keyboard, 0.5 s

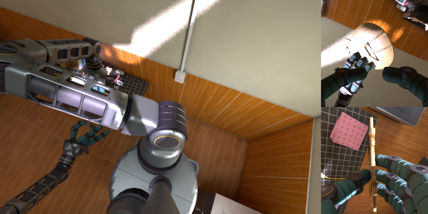R -394 987 474, -15 94 -31, -1 -31 -95, 1, tips 0 -22 231, 37 9 233, 0 8 234, -37 8 234. L -478 1067 311, 35 1 94, -86 40 31, 30, tips 0 31 208, 37 -164 207, 0 -27 210, -37 -164 207. Camera 1362, 0 93 37, 100 0 0

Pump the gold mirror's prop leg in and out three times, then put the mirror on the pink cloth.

R> a8 r7 s9 k3 e5 x1 L> d2 w3 i1 q2 l2 x1
